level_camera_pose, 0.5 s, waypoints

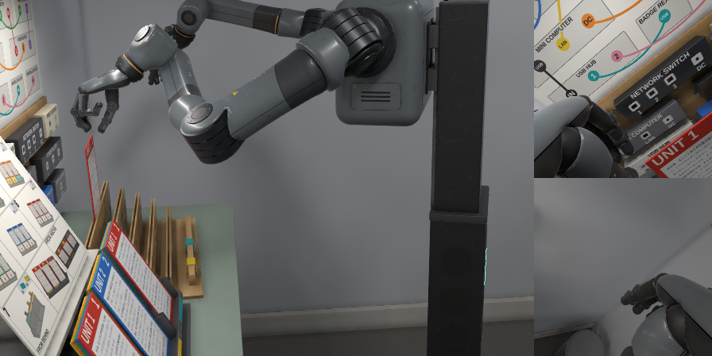R -295 332 2142, 0 100 0, -75 0 66, 96, tips 17 -13 122, 29 106 123, 6 107 125, -18 107 121. L -387 338 1607, -20 98 -4, 97 20 11, 14, tips 16 -32 123, 25 -62 125, 6 -62 124, -13 -40 67. Base. Camera 689, -1 28 96, 100 4 0
R426583785500600500425500566096t500500500i500500500m500500500r500500500 L403585652480598496597520511014t500500500i500500500m500500500r500500500 B500500500

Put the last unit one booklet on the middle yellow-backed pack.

L396589669475597496596526512014
